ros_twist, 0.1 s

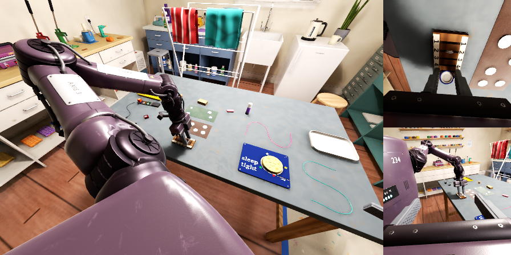R 339 -71 282, -28 96 -7, 96 28 1, 110. L 311 437 32, 16 -25 -96, 83 55 0, 30. Camera 97 69 553, 38 58 -72, 84 -55 0

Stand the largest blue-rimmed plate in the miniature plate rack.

right_twist: {linear: {x: 0.000, y: 0.000, z: 0.000}, angular: {x: 0.00, y: 0.00, z: 0.00}}
right_gripper: {position: 0.110}
left_twist: {linear: {x: -0.010, y: 0.005, z: 0.001}, angular: {x: 0.11, y: 0.04, z: -0.09}}
left_gripper: {position: 0.028}
